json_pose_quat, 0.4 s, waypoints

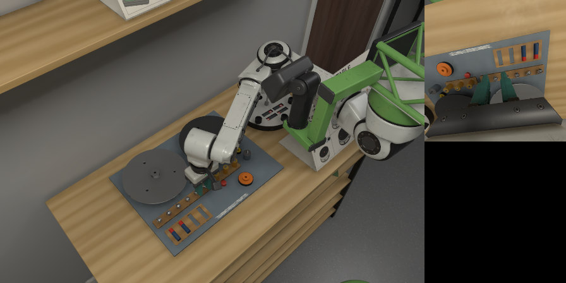R 597 376 135, 0 -1 -100, -15 99 -1, 26. Base. Camera 49 665 1120, 55 -32 -77, -52 -85 -1
{"arm": {"position": [0.597, 0.376, 0.135], "rotation": [0.002, 0.077, -0.997, 0.003], "gripper": 0.026}, "base": [0.000, 0.000, 0.000]}

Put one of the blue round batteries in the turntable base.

{"arm": {"position": [0.572, 0.463, 0.090], "rotation": [-0.002, 0.089, -0.996, -0.002]}}
